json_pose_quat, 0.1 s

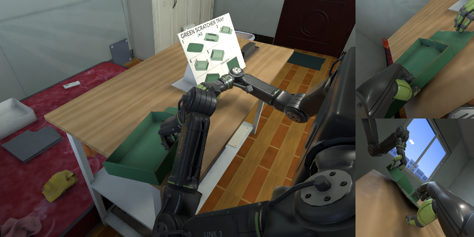R 479 -250 824, 21 67 -71, 24 67 71, 55, tips 15 12 125, 21 82 125, 4 82 125, -13 83 121, -27 84 109. L 416 3 858, -14 -4 -99, -99 6 13, 0, tips 16 -40 123, 21 -52 126, 5 -50 125, -12 -47 122, -28 -49 109. Base. Camera 131 437 1384, 43 -65 -63, -83 -56 0
{"right": {"position": [0.479, -0.250, 0.824], "rotation": [0.054, 0.152, 0.911, 0.379], "gripper": 0.055, "thumb": [0.015, 0.012, 0.125], "index": [0.021, 0.082, 0.125], "middle": [0.004, 0.082, 0.125], "ring": [-0.013, 0.083, 0.121], "little": [-0.027, 0.084, 0.109]}, "left": {"position": [0.416, 0.003, 0.858], "rotation": [0.063, 0.686, -0.724, -0.034], "gripper": 0.000, "thumb": [0.016, -0.040, 0.123], "index": [0.021, -0.052, 0.126], "middle": [0.005, -0.050, 0.125], "ring": [-0.012, -0.047, 0.122], "little": [-0.028, -0.049, 0.109]}, "base": [0.000, 0.000, 0.000]}

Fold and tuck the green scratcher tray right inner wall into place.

{"right": {"position": [0.485, -0.231, 0.824], "rotation": [0.049, 0.141, 0.913, 0.380], "thumb": [0.015, 0.011, 0.125]}, "left": {"position": [0.416, 0.004, 0.858], "thumb": [0.020, -0.076, 0.103], "index": [0.019, -0.026, 0.113], "middle": [0.005, -0.040, 0.119], "ring": [-0.011, -0.042, 0.119]}}
